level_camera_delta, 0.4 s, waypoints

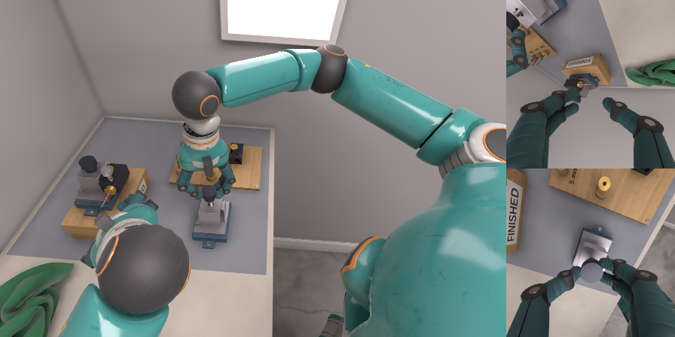R -75 462 362, 0 100 1, 94 0 33, 23, tips 0 -21 145, 12 20 146, -12 19 146. L -199 385 231, -50 65 57, -57 25 -79, 34, tips 0 26 146, 12 -25 147, -12 -25 147. Base. Camera 587, 3 73 68, 100 -4 0

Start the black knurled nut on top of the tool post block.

R501501499499500499485t500513495i500488496m500490497 L500500500500500500501t500501499i500500500m500500500 B500500500
